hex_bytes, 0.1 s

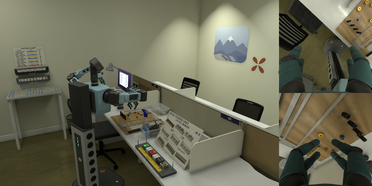R -81 779 2097, 9 97 23, -93 0 36, 28, tips 19 -22 131, 19 22 131, -19 22 131, -19 -22 131. L -447 545 2167, 0 100 1, 91 1 -41, 112, tips 19 66 131, 19 -66 131, -19 -66 131, -19 66 131. Base. Camera 1672, -1 28 96, 100 2 0

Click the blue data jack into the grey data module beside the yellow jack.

7838C58A47F980C7D4C02800800800800800800800800800800800800800800800800800800000800800800800800800800800800800800800800800800
